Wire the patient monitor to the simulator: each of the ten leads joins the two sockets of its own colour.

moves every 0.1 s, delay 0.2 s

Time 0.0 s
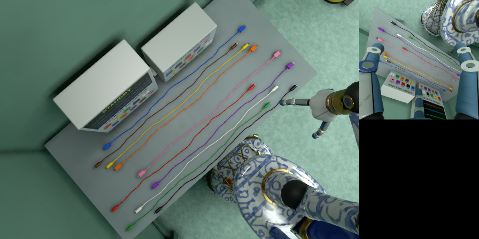C586 R596709270500600500428500431142t500418647i571541647m429541647e618669195

hold
B503504498
B510515495
B519528490
B525535488
B524533488
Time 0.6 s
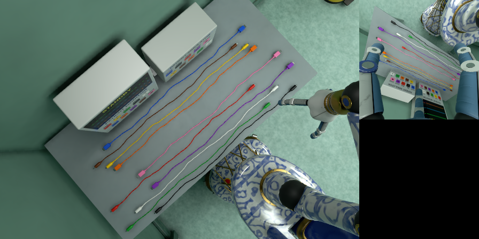C586 R593709269499600500427499432142t500418647i571541647m429541647e615669194

B516523492
hold
hold
hold
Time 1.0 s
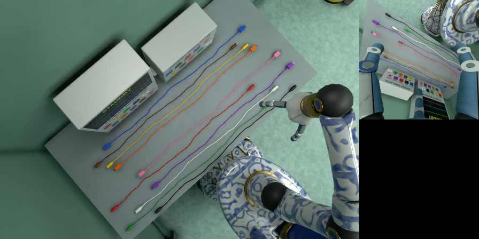C586 R579709268500600500425500434142t500418647i571541647m429541647e599669192

hold
hold
hold
R495503499500504500500t500501500i499500500m501500500
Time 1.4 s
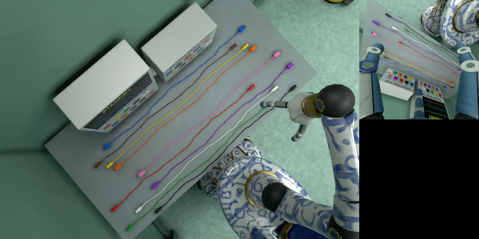C586 R580709268500600500425500434142t500418647i571541647m429541647e599669192

R488506497500508500500t500507500i494497500m506497500
R482510494500511500500t500512500i490494500m510494500
R478513493500514500500t500511500i491494500m509494500
R474515492500517500500t500509499i491495499m509495499
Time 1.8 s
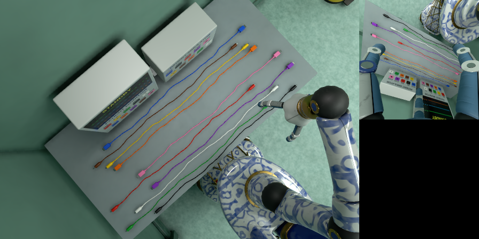C586 R577711267500600500420500439139t500423647i567539647m433539647e599669191

R472515491500519501500t500506500i491495500m509495500
R471516491500519501500t500505500i490495500m510495500
R471516491500519500500t500505500i490494500m510494500
R471516492500519500500t500507500i490494500m510494500
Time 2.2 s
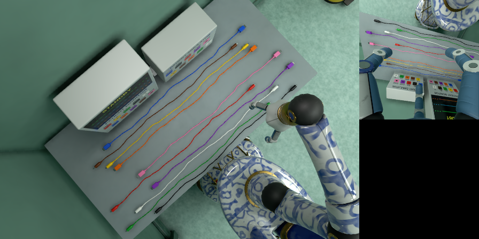C586 R566718263500600500408500461112t500434647i555532647m445532647e599669190

R471516492500519501500t500508500i490494500m510494500
R472517491500519501500t500508500i490494500m510494500
R471517491500519501500t500508500i490494500m510494500
R471516491500520501500t500508500i490494500m510494500
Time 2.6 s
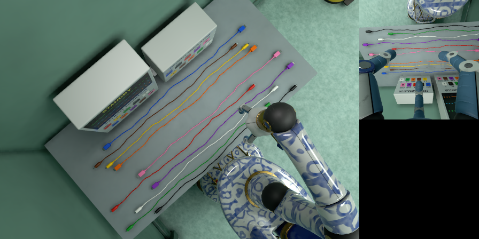C586 R554725259500600500401500488089t500443647i543525647m457525647e596668190

R471516491500519500500t500509500i489494500m511494500
R471516491499519499500t500511500i489494500m511494500
R471516491499519499500t500512500i489494500m511494500
R471516492499519499500t500512500i490494500m510494500
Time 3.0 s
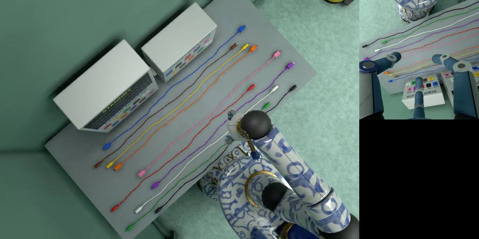C586 R542732255501600500401501516063t500453647i531518647m469518647e593668191

R471516492499519499500t500512500i495497500m505497500
R471516492499519499500t500512500i496498500m504498500
R471516491499519499500t500504500i498498499m502498499
R471516491499519499500t500510496i485491493m515491493
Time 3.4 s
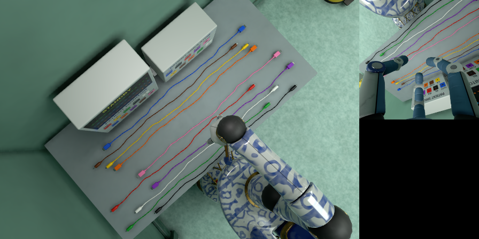C586 R530739252503600498410504543038t500468647i521512647m479512647e586667195

R471517491499519499500t500503500i500499500m501500500
R471517491499519499500t500506499i494497498m506497498
R471516491499519499500t500515494i486492491m514492491
R471516492498519499500t500499500i503502501m496502501
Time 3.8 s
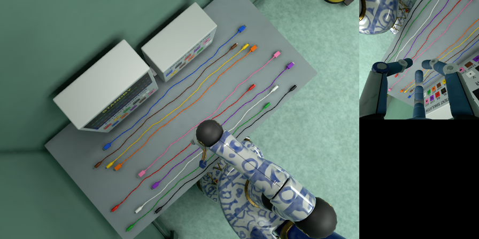C586 R518746248505600495425507566022t500477645i514508645m486508645e577668199

R471517492497519499500t500496503i509505504m491505504
R470517491495518499500t500492504
R470517491494518499500
R470517492493517500500
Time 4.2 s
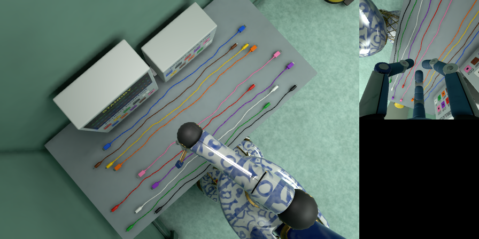C586 R505753244506599490447511584023t500478646i516509645m484509645e567670204

R470518492492517500500
R470518491492517499500
R470518491492517499500
R470518491492517500500
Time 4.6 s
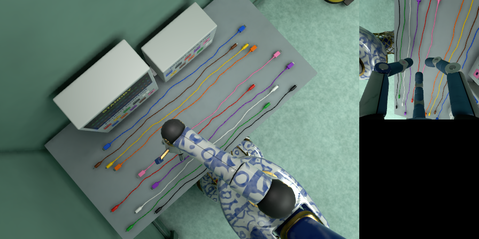C586 R492760240504598479470522593029t500477646i520511647m481511647e556674209

R470518492492518500500
R470517492492518500500
R470517491492517500500
R470518491492517500500
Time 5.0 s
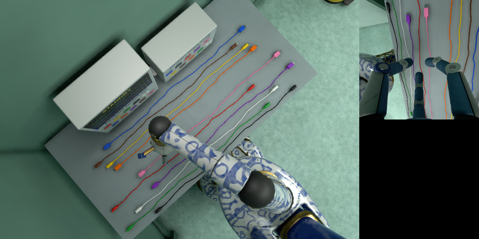C586 R479768236499594467495533594029t500477646i520511647m480511647e545680214

R470518492491517500500
R469518491491517502500
R469519491491517503500
R469519491490516505500
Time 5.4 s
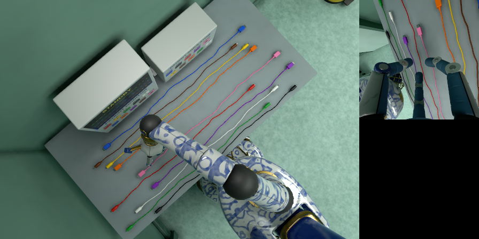C586 R466775231491590457518544588029t500477646i520511647m480511647e537687218

R467519491489515507500
R467520491489515507500e488515508
R468520490490515507500
R468520490490515507500
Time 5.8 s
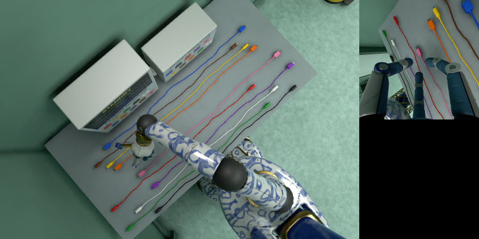C586 R452783227475582448534558574029t500477646i520511647m480511647e531693222

R469520490489515508500
R471522491490516508500
R474524493491516507500
R483526495492514507500
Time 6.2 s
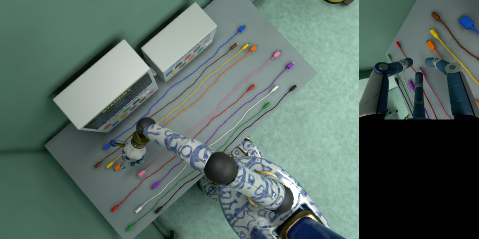C586 R438792222456570444542571556029t500477646i520511647m480511647e525700226

R492526498495512506500
R498522499497509505500
R500515500498506503500
R501508501499504501500
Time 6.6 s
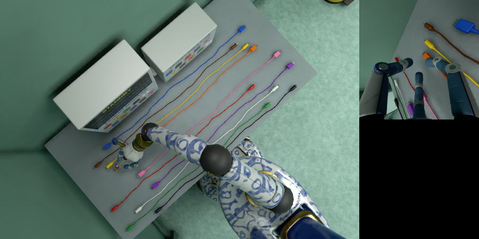C586 R432802220441561447546579540029t500477646i520511647m480511647e523707231

hold
R500500500
hold
hold
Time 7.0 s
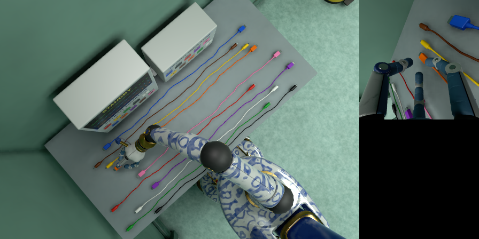C586 R432805221437559449546581537029t500477646i520511647m480511647e523709234

R498502498500499501500
R494505496
R491509495500498500500
R490511494500498500500
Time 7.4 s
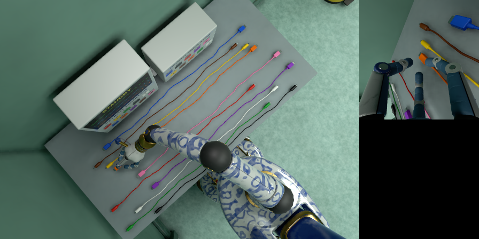C586 R431806220437559449545581537029t500477646i520511647m480511647e523710234

R492511495
R495510496
R497508498
R498506499t500502500i497499500m503498500
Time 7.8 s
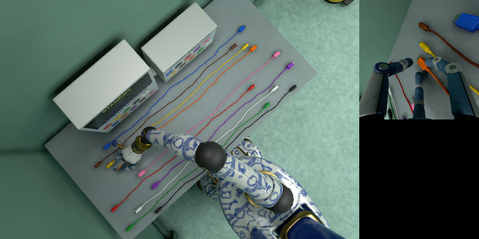C586 R427811218438558447545581538029t500477646i520511647m480511647e520715233

R499505500t500508500i492496500m508496500
R500505500t500511500i490495500m510494500
R500505499t500503499i495498498m505498498
R500505499500499500500t500506497i489496495m510495495
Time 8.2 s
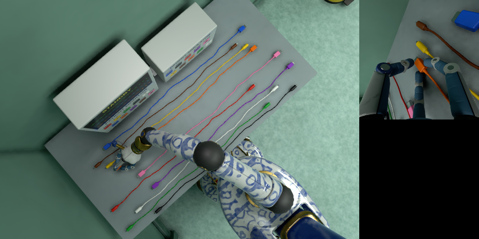C586 R427813218438558447544581538020t500482646i516508647m484509647e519717234

R500504499t500508496i484495492m515494492
R500504500i485496494m515495494
Rm514496494
hold
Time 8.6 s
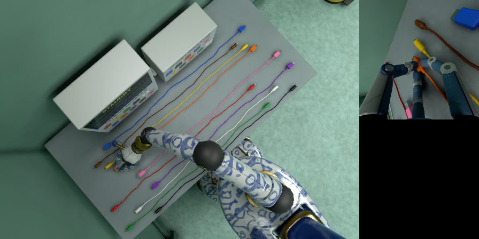C586 R427814218438559447544581539010t500491643i515502646m486503646e518718234

hold
R500496499500501500500
R499489499
R499478501500502500500
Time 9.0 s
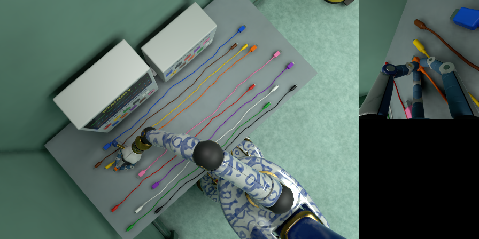C586 R427814218438559447544581539010t500491644i515502646m486503646e518718234

R500469503499504500500
R503467507499510500500
R506472512499515500500e518470493
R509480516499518500500
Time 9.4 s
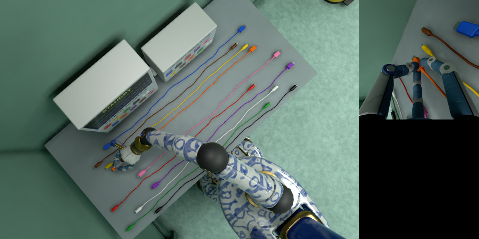C586 R427805218436558450546581536009t500492643i515502646m486503646e521712233

R511489518500518501500
R511494518500518501500
R511495517499519500500
R511494517499519500500
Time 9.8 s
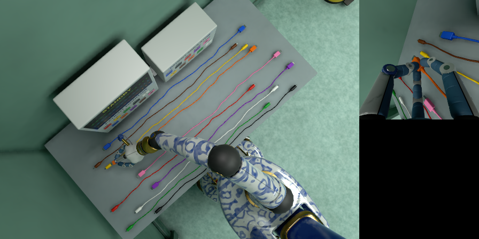C586 R430798226425558468553582523009t500492643i514502646m486503646e529701231

R511494517500519500500
R510495517500519500500
R509495515500519500500
R509496514500519501500
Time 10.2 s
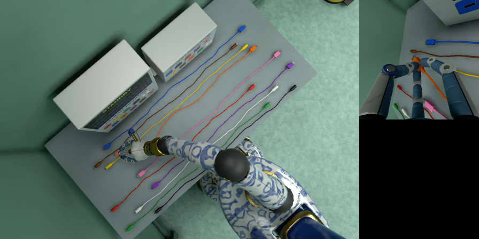C586 R434796232419558486557582509009t500492643i514502646m486503646e533695228

R509497513500519501500
R509500512500519500500e490494464
R509502510500520500500e481499443
R509502509500519500500e474509421
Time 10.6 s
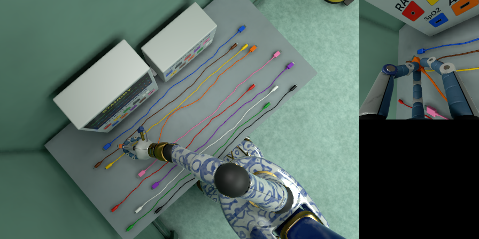C586 R439794240419557510557582491009t500492643i514502646m486503646e532691219

R507500508500518500500e474520409
R506496509500518501500e479529411
R506496509501519501500e485535420
R506497509501520501500e490536435
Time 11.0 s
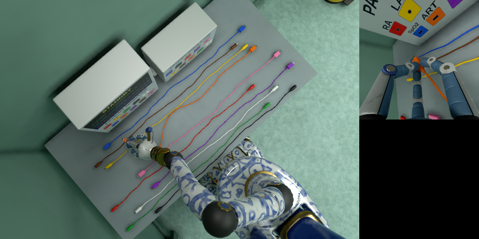C586 R444796245425558531553581476009t500492643i514502646m486503646e523694191

R506498509501520501500e494534448
R505501511500519501500e495531461
R504504512500519501500e495529473
R499512515501515500500e490531485
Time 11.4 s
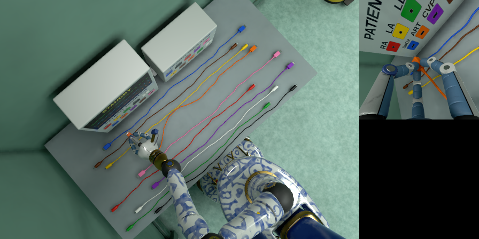C586 R447794251435557551543582463009t500492643i514502646m486503646e519706165

R492520517501509500500i486497494e484535496
R490521515e484532502
R492516510500501500500e489524502
R496508505e494513502
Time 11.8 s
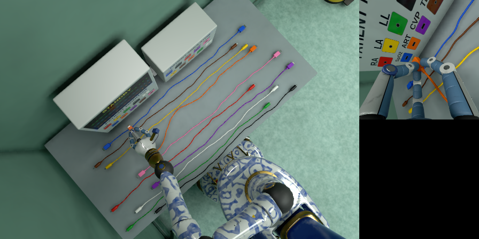C586 R446800258446556562535583456009t500492643i514502646m486503646e515719159

Re498505500
hold
hold
R500500506499501498500
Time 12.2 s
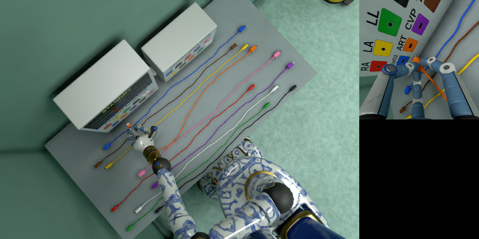C586 R445803260446556562535583456009t500492643i514502646m486503646e512725159

R500499513499502496500t500507497i480494490m520494490e497490516
R499499515499501496500t500510495i476492486m524492486e496491518
R498499512499501497500e497493515
R497499508i476492485m525491485e498495511
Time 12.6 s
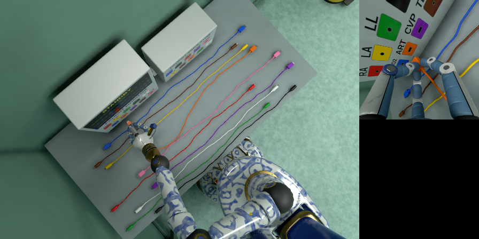C586 R445803263449559563537581455008t500493643i514502646m486503646e511723163

R497500505e498500506
R497499504e498502504
R496499504e498501505
R496500505m525492485e498500506
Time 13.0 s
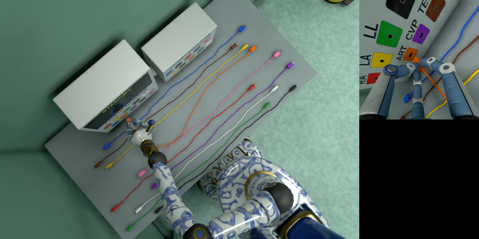C586 R443803266450560563539580454007t500494643i514502646m486503646e510722167

R497500505e498500506
R497500504i475492485e498500505
R497499503e499500504
R498500504e499500504
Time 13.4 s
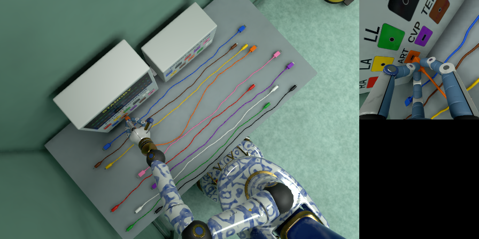C586 R442803268450560563539580454007t500494643i514502646m486503646e509722170

R498500505t500507496i476492486e498501505
R497500506e498501505
R496501507500500500500e498502506
Re498502506
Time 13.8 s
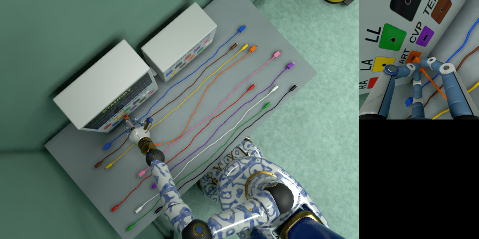C586 R441803268450560562539580454007t500495642i514503646m486503646e509721171

Rt500505497
Rt500507496m525491485
hold
R498500506
R501500500t500506496
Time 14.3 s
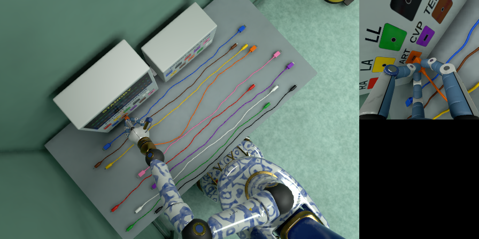C586 R441803268450560562539580454006t500495642i513504646m485503646e509721172

R505500494501499500500
R508501490502495498500
R510500489503492497500
R508499494502494498500
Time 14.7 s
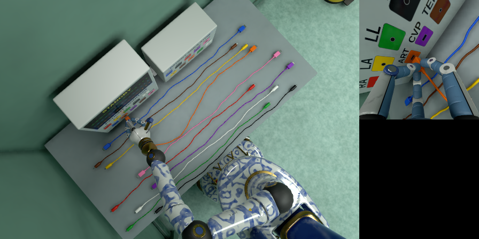C586 R442803267450560562540580455007t500495642i513503646m485503646e509722170

hold
hold
hold
R500500500499500500500i476492486
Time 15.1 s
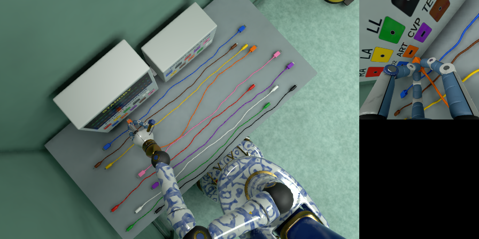C586 R445803265447560560545580460007t500495642i513503646m485503646e510723165

R500500501498501500500
R499499503498501500500
R498499504
R497500504499500500500
R496500504
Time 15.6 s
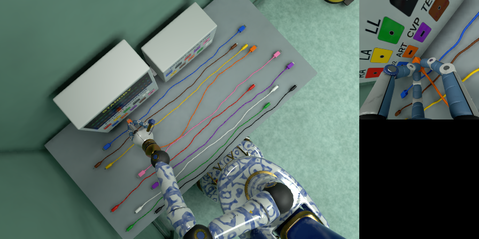C586 R444803265447561559544579458007t500495642i513503646m485503646e510721167

R497499504
R497499504
R496500504
R496500505
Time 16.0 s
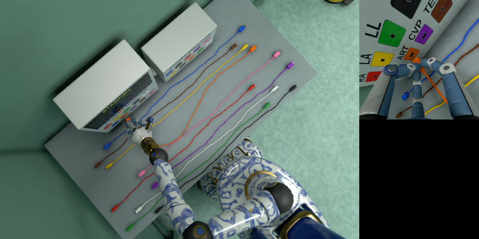C586 R443803267447562558544579457007t500495642i513503646m485503646e510720170

R497500505i476493486
R498499504
R498500504
R497500504i476492486
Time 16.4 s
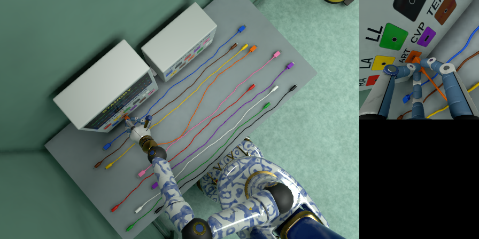C586 R441803269447562558544579457007t500495642i513503646m485503646e509720172

R497500505
R497501506
Rt500506497
hold
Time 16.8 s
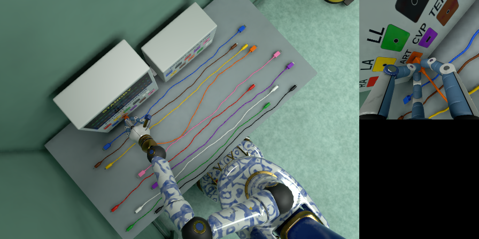C586 R441803269447562558545579457006t500495641i513504646m485503646e509720173

Rt500505497
hold
R498501504500500501500
R498501505498500503500
R498501505496500504500
